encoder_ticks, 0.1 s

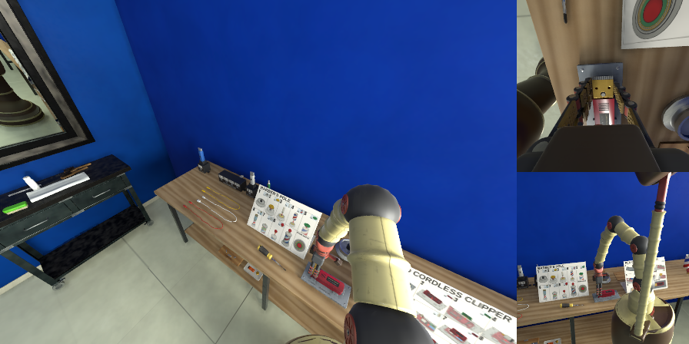R joints 24 16 47 97 -1 21 -68, 454 -186 64, -1 0 -100, 71 -71 -1, 43. Torso joints 306. Base. Camera 63 175 1014, 80 -13 -59, -16 -99 0
2317,2229,2584,3148,2040,2283,1275,43,306,0,0,2048

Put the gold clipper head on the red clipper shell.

2316,2230,2585,3147,2039,2280,1277,54,306,0,0,2048
